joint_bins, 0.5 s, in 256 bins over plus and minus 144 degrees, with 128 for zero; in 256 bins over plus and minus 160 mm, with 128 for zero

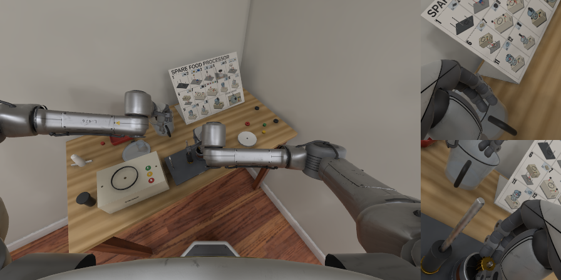R joints 49 27 -75 112 17 -79 73, 559 45 89, 1 0 -100, 94 35 1, 16, tips 16 33 135, 26 65 135, 7 66 136, -11 47 60. L joints 65 62 -88 118 32 -60 86, 637 203 151, 0 0 -100, -100 9 0, 58, tips 13 -14 134, 26 -88 136, 7 -88 136, -11 -43 71. Torso joints 832. Base. Head 0 52. Camera 132 1 684, 62 0 -79, 0 -100 0

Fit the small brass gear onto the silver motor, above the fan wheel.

128 128 128 128 128 128 128 68 128 123 128 128 134 128 128 134 129 128 127 131 128 128 128 128 128 128 128 142 128 128 128 128 128 128 128 128 128 128 128 128 128 128 128 128 128 128
